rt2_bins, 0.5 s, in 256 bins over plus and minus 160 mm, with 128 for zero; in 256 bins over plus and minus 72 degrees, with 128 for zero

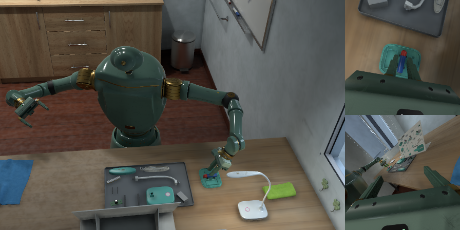R 404 -424 193, 52 85 -7, 77 -50 -40, 110. L 500 489 53, 15 -47 -87, -95 -31 0, 24. Base. Camera 1839 398 1494, -77 -7 -63, -13 99 5

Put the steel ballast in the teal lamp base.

0 128 128 128 128 128 128 0 188 81 142 128 127 158 125 128 128 128
